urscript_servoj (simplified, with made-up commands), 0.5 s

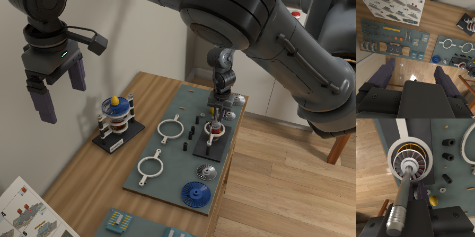R joints 73 46 -122 108 -51 -25 58, 327 -249 105, 0 -1 -100, 100 -1 0, 12. L joints 143 30 -145 74 -84 48 115, 541 374 625, 0 0 -100, 0 -100 0, 94. Torso joints 774. Base. Camera 180 779 1042, 22 -70 -68, -95 -32 3
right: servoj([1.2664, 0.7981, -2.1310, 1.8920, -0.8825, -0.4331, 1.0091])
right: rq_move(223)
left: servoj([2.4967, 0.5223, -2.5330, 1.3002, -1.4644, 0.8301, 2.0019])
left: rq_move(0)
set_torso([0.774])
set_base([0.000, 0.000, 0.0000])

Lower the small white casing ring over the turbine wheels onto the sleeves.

right: servoj([1.2242, 0.7761, -2.1343, 1.8355, -0.8392, -0.4359, 0.9737])
right: rq_move(193)
